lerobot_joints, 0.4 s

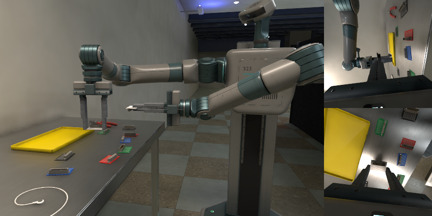R joints 69 79 -56 96 86 -104 -1, 510 -604 69, 1 -1 -100, -28 96 -1, 59. L joints 94 -18 -115 95 -35 -41 -136, 437 -467 135, 17 -98 0, 0 0 -100, 0. Torso joints 609. Camera 1214 -126 274, -94 -29 -17, -29 96 0
{"right_j1.pos": 69.4, "right_j2.pos": 78.6, "right_j3.pos": -56.2, "right_j4.pos": 95.5, "right_j5.pos": 86.5, "right_j6.pos": -103.6, "right_j7.pos": -1.1, "right_grip.pos": 46, "left_j1.pos": 94.2, "left_j2.pos": -17.6, "left_j3.pos": -115.4, "left_j4.pos": 95.3, "left_j5.pos": -34.7, "left_j6.pos": -40.7, "left_j7.pos": -135.8, "left_grip.pos": 0, "t1.pos": 608.6}

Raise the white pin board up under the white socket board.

{"right_j1.pos": 69.0, "right_j2.pos": 81.3, "right_j3.pos": -53.5, "right_j4.pos": 102.1, "right_j5.pos": 90.2, "right_j6.pos": -106.0, "right_j7.pos": 52.7, "right_grip.pos": 37, "left_j1.pos": 94.2, "left_j2.pos": -17.6, "left_j3.pos": -115.4, "left_j4.pos": 95.3, "left_j5.pos": -34.6, "left_j6.pos": -40.7, "left_j7.pos": -135.9, "left_grip.pos": 0, "t1.pos": 608.6}
